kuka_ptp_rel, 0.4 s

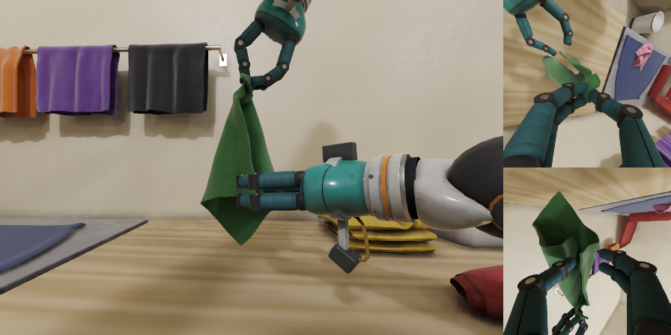R joints 49 38 -29 134 22 -40 -67, 486 29 928, 62 78 -7, -78 62 -2, 34, tips 0 -26 146, 12 25 146, -12 25 146. L joints 161 13 -142 33 -33 115 134, 546 47 1109, -8 45 -89, -24 86 46, 0, tips 0 9 145, 12 -7 145, -12 -7 145. Torso joints 362. Base. Head 6 0. Camera 180 10 957, 100 10 0, 10 -100 0

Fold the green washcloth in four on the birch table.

R: GRIP(34.0)
